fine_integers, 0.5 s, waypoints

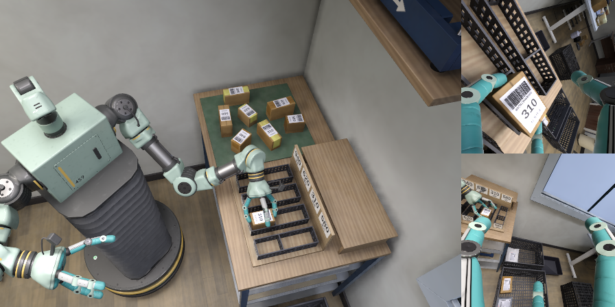R 484 -182 483, 73 58 -35, 61 -79 -5, 142, tips 0 -82 147, 71 41 147, -71 41 147. L 626 320 115, 62 -47 -63, 50 -38 78, 103, tips 0 62 147, 49 -31 147, -49 -31 147. Base. Camera 864 -149 1317, -36 43 -83, 77 64 -1
48370,-18242,48319,-21823,-7046,-14902,14210,0,-8181,14669,7070,4081,14674,-7071,4080,14674,62606,31951,11542,20607,10227,4848,10253,0,6164,14680,4921,-3091,14715,-4913,-3092,14701,0,0,0

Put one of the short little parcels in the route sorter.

48404,-18232,48305,-21824,-7054,-14910,14210,0,-8180,14669,7067,4079,14675,-7068,4078,14675,62648,31966,11512,20589,10215,4861,10885,0,6777,14680,4900,-3493,14808,-4930,-3496,14817,-3,-2,-4
